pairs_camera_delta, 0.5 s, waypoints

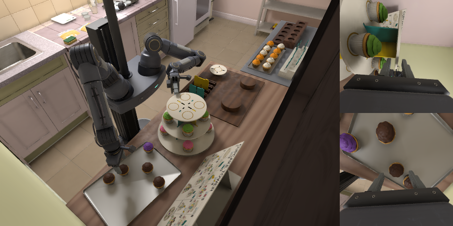R -227 239 1017, 8 68 73, -10 73 -67, 69. L 35 -96 1145, 8 73 -68, -4 -68 -73, 30. Base. Camera 988, -4 -68 -73

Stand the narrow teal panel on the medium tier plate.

R: position x=+0 y=-1 z=+0 rotation rx=-0.4 ry=+0.1 rz=+0.1 | L: position x=+15 y=-36 z=+48 rotation rx=+11.7 ry=+5.1 rz=-1.3 grip=-16 | base forward=+0 left=+0 turn_left=+0.0
